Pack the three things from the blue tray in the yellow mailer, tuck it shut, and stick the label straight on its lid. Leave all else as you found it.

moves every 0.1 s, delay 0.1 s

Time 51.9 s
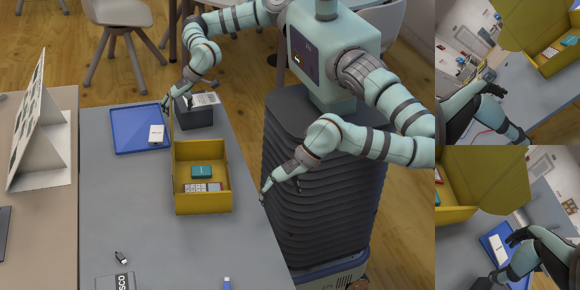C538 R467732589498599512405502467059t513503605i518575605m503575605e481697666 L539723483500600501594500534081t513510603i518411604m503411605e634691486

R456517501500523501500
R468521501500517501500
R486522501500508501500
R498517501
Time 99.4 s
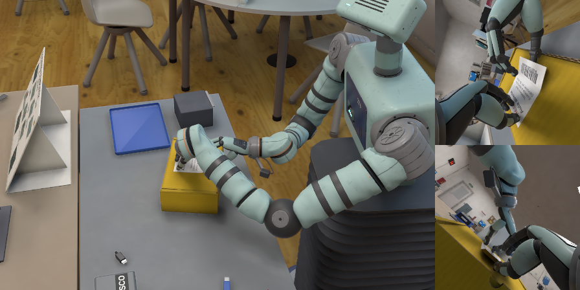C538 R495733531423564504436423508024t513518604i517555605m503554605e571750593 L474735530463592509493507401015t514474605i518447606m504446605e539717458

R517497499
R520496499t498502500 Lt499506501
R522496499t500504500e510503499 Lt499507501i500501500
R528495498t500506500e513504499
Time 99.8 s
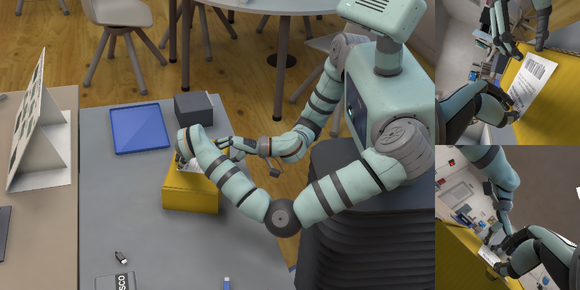C538 R502732531423564504436423507024t513518604i517555605m503555605e575752592 L474735530463592509493507401012t515471604i518446605m504446605e539717458

R532495498e518505497 Lt499508502
R529495498e517504497
R522496498e512503497 Lt499507502
R512498499 Li500498500
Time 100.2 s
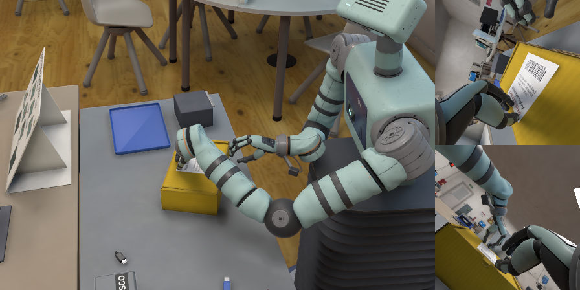C538 R515730530423564504436423507018t513524604i517555605m503555605e582753591 L474735530463592509493507401014t513474604i518448605m504446605e539717458

Lt501506501
R500499500
Li500498501
Lt503505501
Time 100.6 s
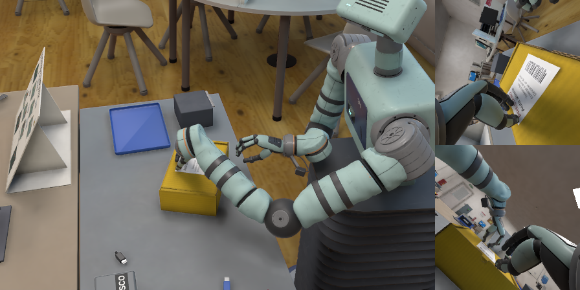C538 R518730530424564504436423508018t513524604i517555605m503555605e584754591 L474736530463592509493507401017t511476605i518447605m504446605e539717458

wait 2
R500499499 Lt504504501
hold
R500499500
Lt505503500
Li501497501
L500499499
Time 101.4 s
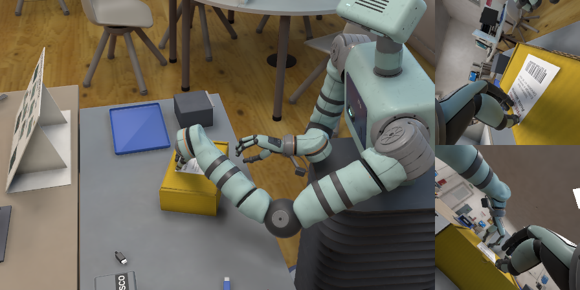C538 R518730530424564504436423508018t513524604i517555605m503555605e584754590 L474735530463592509492507401017t511476604i518447605m504446605e539717458

L500494499
L509492499499502500500
L525493497500507500500t499499500i499501500
L528499496500508500500t498497500i499502499
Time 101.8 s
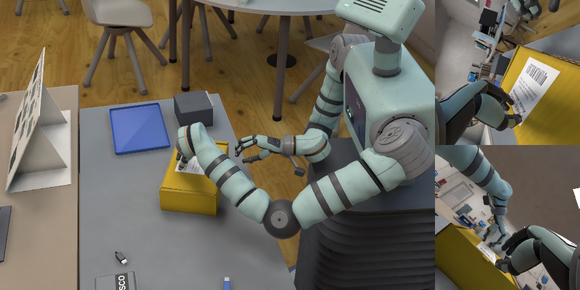C538 R517730530424564504436424508018t513524604i517555605m503555605e584754590 L476734529463593510490506401020t516478605i518444606m504446605e539717457

L516508498t497497500
L505510500
hold
L500499500
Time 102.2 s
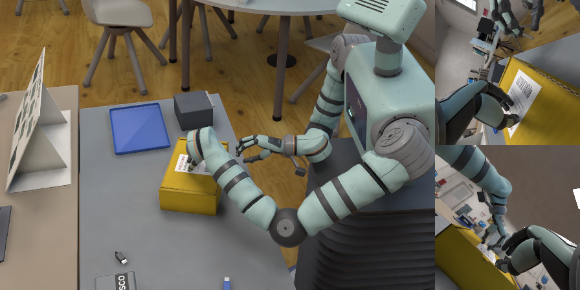C538 R518730529423564504436423508018t513524604i517555605m503555605e584754590 L482736528464592512484506401016t512476604i517447605m504446605e541720454

L500494500t501499500
L507491499t501499500
L519492497t501500500
L521499497
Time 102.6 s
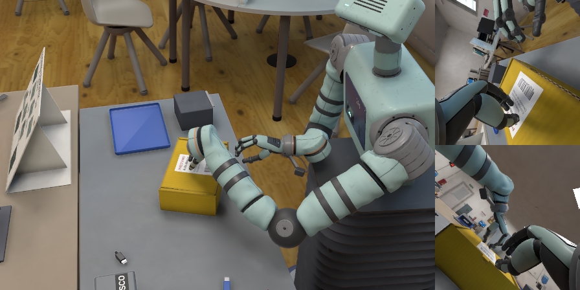C538 R517730530424564504436424508018t513524604i517555605m503555605e584754590 L484734528464593512484506401016t512475605i517447605m504446605e541719453

L513508498e509511498
L504509500
L501505501
L500499501
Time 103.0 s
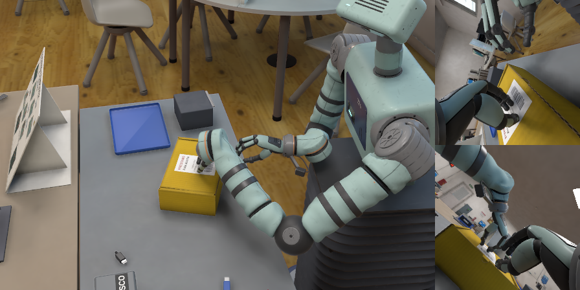C538 R518730529423564504436423508018t513524604i517555605m503555605e584754590 L489736527464592512484506401016t512475604i517447605m504446605e545723451

L500493500t501500500
L507490499
L520490498
L522498497
